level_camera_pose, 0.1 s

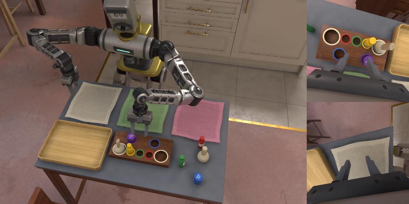R -469 1184 1077, 0 100 0, 22 0 98, 46. L -102 1189 782, -8 94 -32, -98 0 22, 54. Base. Camera 1300, -2 77 63, 100 3 0
R383796519500600500522500598046 L475797445492594468402500522054 B500500500

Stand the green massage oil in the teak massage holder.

L485796440494594467402500517054
